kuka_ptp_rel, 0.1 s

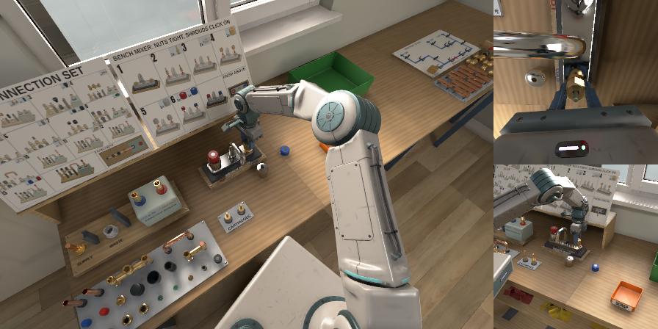R joints -40 65 36 70 -39 56 -90, 386 550 87, 0 0 -100, 15 99 0, 33. Torso joints 587. Base. Head 41 58. Camera -25 195 796, 40 35 -85, 66 -75 0

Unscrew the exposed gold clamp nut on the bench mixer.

PTP_REL {A1 0.42, A2 0.47, A3 1.06, A4 -0.25, A5 -0.99, A6 0.74, A7 -5.81}
GRIP(22.8)
